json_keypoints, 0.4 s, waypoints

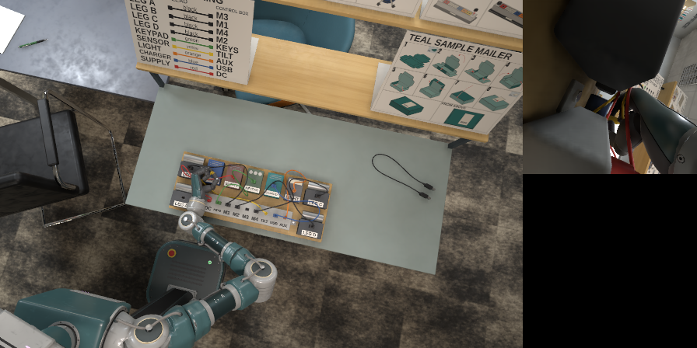R 544 -139 926, 77 -56 -32, 59 81 0, 0, tips 16 37 105, 18 57 108, 6 45 67, -10 40 59, -21 40 54. Base. Camera 375 -365 2155, 16 4 -99, 23 -97 -1
{"arm": {"points": [451.9, -72.5, 963.8, 538.2, -147.3, 925.7, 549.9, -131.1, 925.7], "thumb": [16.0, 37.1, 104.7], "index": [18.5, 57.0, 107.6], "middle": [6.1, 44.7, 67.3], "ring": [-9.7, 40.1, 59.3], "little": [-21.4, 40.2, 53.6]}, "base": [0.0, 0.0, 0.000]}

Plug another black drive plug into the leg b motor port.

{"arm": {"points": [450.9, -74.6, 953.2, 537.0, -149.8, 915.4, 548.8, -133.6, 915.2], "thumb": [20.7, 57.7, 90.3], "index": [23.4, 34.2, 91.0], "middle": [6.1, 44.7, 64.0], "ring": [-9.7, 41.1, 57.1], "little": [-21.4, 41.4, 51.2]}}
